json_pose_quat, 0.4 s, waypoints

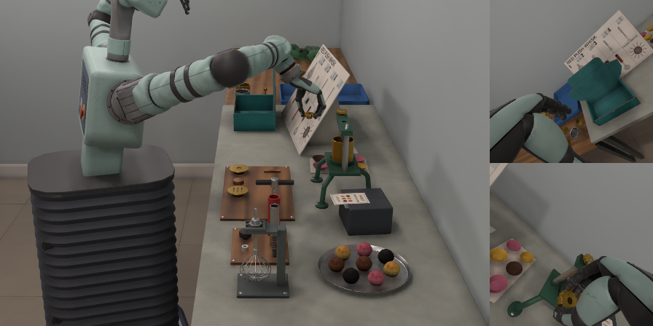R 554 -246 204, 0 0 -100, 90 -44 0, 21, tips 12 22 104, 18 56 105, 3 57 105. L 294 399 390, 0 0 -100, -100 0 0, 81, tips 13 10 103, 18 -89 104, 3 -90 105. Base. Camera -130 -1968 827, 25 89 -39, 96 -28 -1
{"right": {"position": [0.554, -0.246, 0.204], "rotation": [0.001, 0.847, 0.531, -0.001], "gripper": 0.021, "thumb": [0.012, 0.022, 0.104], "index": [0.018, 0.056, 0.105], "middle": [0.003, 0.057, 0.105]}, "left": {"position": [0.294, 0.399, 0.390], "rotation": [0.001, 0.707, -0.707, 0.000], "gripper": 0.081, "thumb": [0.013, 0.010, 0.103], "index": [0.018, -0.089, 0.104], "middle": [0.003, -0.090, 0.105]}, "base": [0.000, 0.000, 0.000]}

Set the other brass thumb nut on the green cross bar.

{"right": {"position": [0.587, -0.355, 0.245], "rotation": [-0.001, 0.816, 0.578, 0.000], "gripper": 0.007, "thumb": [0.013, 0.034, 0.101], "index": [0.018, 0.049, 0.103], "middle": [0.003, 0.053, 0.103]}, "left": {"position": [0.293, 0.398, 0.390]}}
